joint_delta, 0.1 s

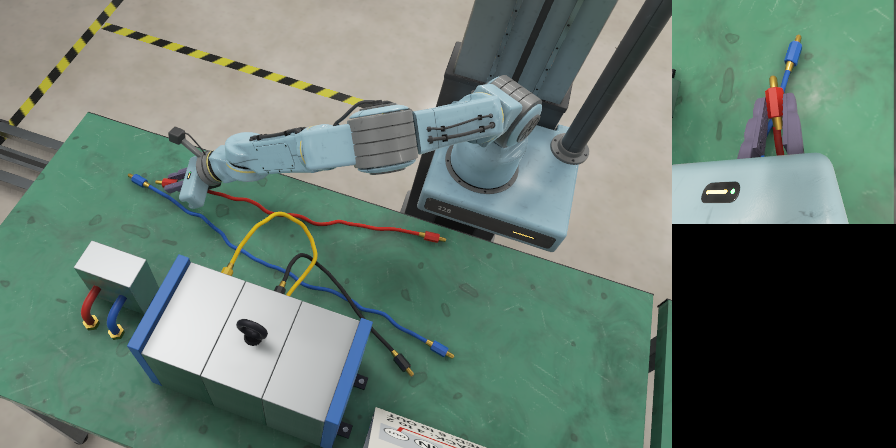R joints 26 60 -48 102 -10 -28 -113, 383 -596 54, 20 -81 -55, -97 -24 0, 17. Torso joints 522. Base. Camera 965 -98 1069, -51 -13 -85, -34 94 6

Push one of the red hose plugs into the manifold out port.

R548487565422400500498483 B500500500
